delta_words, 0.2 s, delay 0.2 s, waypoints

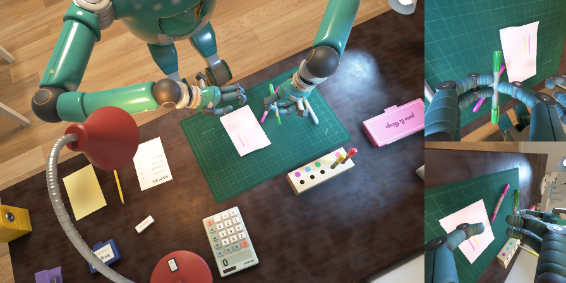R -15 787 415, 73 66 17, 64 -75 15, 32, tips 0 -26 129, 12 24 131, -12 24 130. L 98 813 401, -38 92 -4, -92 -38 -10, 4, tips 0 12 129, 12 -9 130, -12 -9 130. Base. Camera 1619, -11 93 35, 99 11 0

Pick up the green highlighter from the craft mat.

R right 8 down 8 away 2 tipaway 1 cw 1 open 1t500500500i500501500m500500500 L left 68 near 39 tipnear 3 ccw 6 tipleft 16 close 4t500484489i500513493m500514492 B499500500
